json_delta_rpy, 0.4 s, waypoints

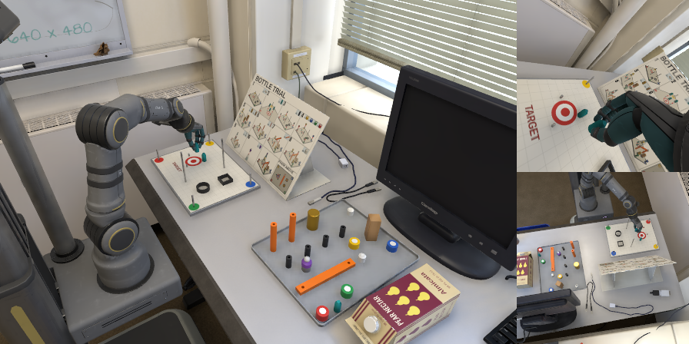R 413 288 849, 0 0 -100, 89 46 0, 8, tips 12 29 104, 20 49 105, 5 50 105. Base. Camera 16 -747 1541, 43 68 -60, 84 -54 -1

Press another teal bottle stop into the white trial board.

{"arm": {"position": {"x": 5.0, "y": 91.7, "z": -45.0}, "rotation": {"roll": 0.4, "pitch": -0.2, "yaw": 7.7}, "grip": 0.00, "thumb": {"thumb_x": 0.0, "thumb_y": 7.7, "thumb_z": -2.5}, "index": {"index_x": -0.4, "index_y": -2.2, "index_z": -1.1}, "middle": {"middle_x": -0.7, "middle_y": -6.0, "middle_z": -3.0}}, "base": {"forward": 0.2, "left": 0.0, "turn_left": 0.0}}
